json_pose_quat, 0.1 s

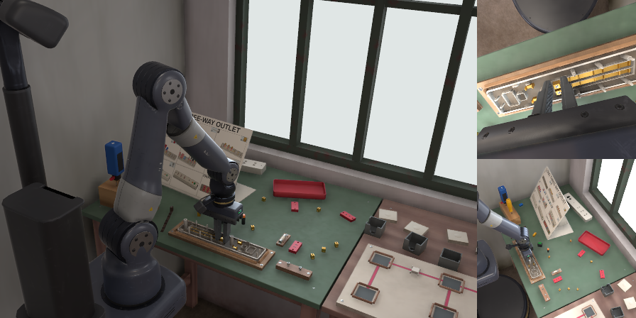R 345 -98 37, -1 0 -100, 2 100 0, 17. Base. Camera -666 -685 882, 79 42 -45, 48 -87 3
{"arm": {"position": [0.345, -0.098, 0.037], "rotation": [0.003, -0.008, -1.000, 0.001], "gripper": 0.017}, "base": [0.000, 0.000, 0.000]}

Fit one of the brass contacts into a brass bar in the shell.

{"arm": {"position": [0.345, -0.097, 0.040], "gripper": 0.026}}
